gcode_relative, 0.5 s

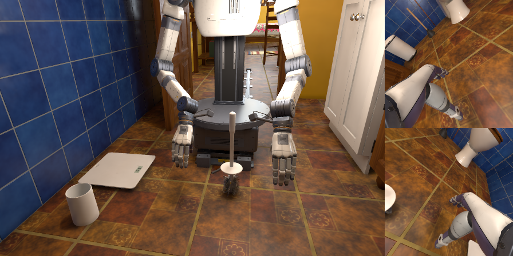R 433 -125 184, 0 0 -100, 100 0 0, 96, tips 15 -12 123, 21 106 124, 4 106 125, -13 107 122, -28 104 102. L 528 217 212, 0 0 -100, -100 0 0, 96, tips 15 12 123, 21 -106 124, 4 -106 125, -13 -107 122, -28 -104 102. Base. Camera 1279 113 702, -89 -22 -40, -22 97 -5

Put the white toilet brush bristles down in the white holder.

T1 G91 G1 X-2.2 Y11.2 Z64.2 A0.0 B0.0 C5.1 S62.1
T1 M100 (thumb) 0.2 22.2 1.3
T1 M100 (index) -0.1 -22.6 1.3
T1 M100 (middle) 0.1 -22.4 0.0
T1 M100 (ring) 0.1 -22.7 0.0
T1 M100 (little) 1.0 -15.3 6.9
T2 G91 G1 X-6.7 Y18.6 Z0.5
